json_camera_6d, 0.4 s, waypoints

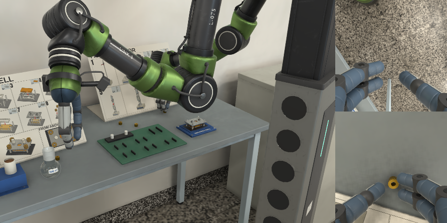R -11 -21 1676, -2 92 40, -48 34 -80, 15, tips 0 -16 145, 12 16 146, -12 16 146. L -200 52 765, -2 92 40, 9 40 -91, 19, tips 0 19 146, 12 -17 146, -12 -17 146. Base. Camera 681, 2 -92 -40
{"right": {"position": [-0.011, -0.021, 1.676], "rotation": [0.874, 0.212, -0.436, -0.485, 0.342, -0.805], "gripper": 0.015, "thumb": [0.000, -0.016, 0.145], "index": [0.012, 0.016, 0.146], "middle": [-0.012, 0.016, 0.146]}, "left": {"position": [-0.200, 0.052, 0.765], "rotation": [0.996, -0.012, 0.088, 0.086, 0.403, -0.911], "gripper": 0.019, "thumb": [0.000, 0.019, 0.146], "index": [0.012, -0.017, 0.146], "middle": [-0.012, -0.017, 0.146]}, "base": [0.000, 0.000, 0.000]}

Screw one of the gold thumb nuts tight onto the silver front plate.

{"right": {"position": [-0.011, -0.014, 1.679], "rotation": [0.874, 0.214, -0.436, -0.485, 0.342, -0.805], "gripper": 0.004, "thumb": [0.000, -0.010, 0.145], "index": [0.012, 0.010, 0.146], "middle": [-0.012, 0.008, 0.147]}, "left": {"position": [-0.200, 0.052, 0.764], "rotation": [0.996, -0.011, 0.089, 0.086, 0.403, -0.911], "gripper": 0.020, "thumb": [0.000, 0.019, 0.145], "index": [0.012, -0.017, 0.145], "middle": [-0.012, -0.017, 0.145]}, "base": [0.000, 0.000, 0.000]}
